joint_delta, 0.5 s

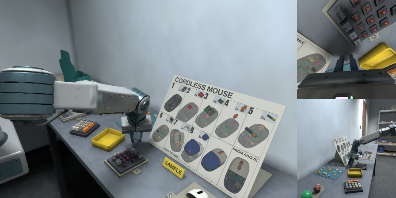R joints 75 75 70 102 119 -50 133, 550 -181 31, 20 34 -92, -87 49 0, 18. Torso joints 528. Camera 138 -791 505, 57 73 -38, 79 -62 -1

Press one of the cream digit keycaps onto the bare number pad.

R515533499495505518470499
